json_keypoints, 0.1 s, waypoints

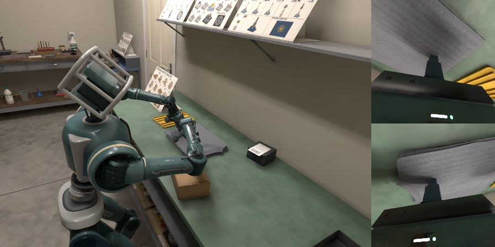R 542 88 48, 38 23 -90, -17 97 17, 0. L 561 306 47, 32 -8 -94, -33 92 -20, 0. Base. Camera -60 -905 781, 43 78 -45, 89 -46 4
{"right": {"points": [496.4, 60.8, 155.5, 544.0, 78.2, 46.3, 540.5, 97.6, 49.7]}, "left": {"points": [522.4, 316.5, 160.6, 557.8, 315.5, 45.5, 564.4, 297.1, 49.4]}, "base": [0.0, 0.0, 0.000]}

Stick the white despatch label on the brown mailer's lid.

{"right": {"points": [481.6, 67.9, 152.3, 527.8, 85.1, 42.4, 524.4, 104.5, 45.9]}, "left": {"points": [521.9, 321.3, 155.9, 556.4, 320.3, 40.6, 563.1, 301.9, 44.5]}, "base": [0.3, -0.3, 0.001]}
